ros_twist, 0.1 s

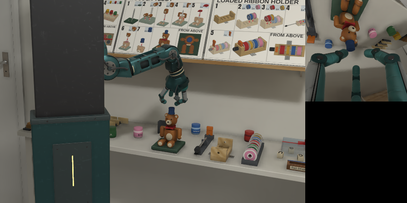R 250 -458 225, 62 -1 -79, 56 70 44, 42, tips 0 -29 153, 25 15 152, -25 14 152. Base. Camera -1352 99 641, 93 -28 -24, -28 -96 2

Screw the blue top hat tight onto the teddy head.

twist: {linear: {x: 0.043, y: -0.025, z: 0.001}, angular: {x: -0.06, y: 0.70, z: 1.38}}
gripper: {position: 0.041}
thumb: {thumb_x: 0.000, thumb_y: 0.000, thumb_z: 0.000}
index: {index_x: 0.000, index_y: 0.000, index_z: 0.000}
middle: {middle_x: 0.000, middle_y: 0.000, middle_z: 0.000}
cmd_vel: {linear: {x: 0.000, y: 0.000}, angular: {z: 0.00}}
